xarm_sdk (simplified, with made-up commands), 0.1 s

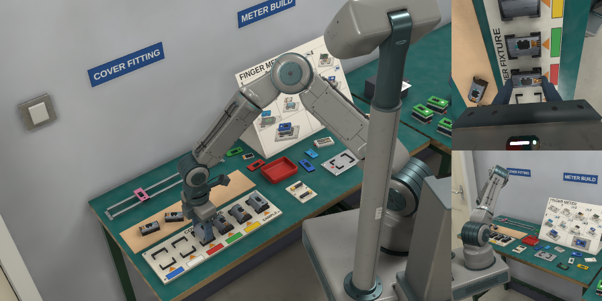R 265 484 43, 1 0 -100, -92 -40 -1, 55. Base. Camera -796 545 1174, 77 -11 -63, -21 -98 -8
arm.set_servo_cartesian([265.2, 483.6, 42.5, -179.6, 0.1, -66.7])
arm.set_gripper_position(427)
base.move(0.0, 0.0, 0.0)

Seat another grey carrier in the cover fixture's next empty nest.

arm.set_servo_cartesian([265.0, 485.2, 35.9, -179.5, 0.1, -66.7])
arm.set_gripper_position(350)
base.move(-0.2, 0.0, 0.0)
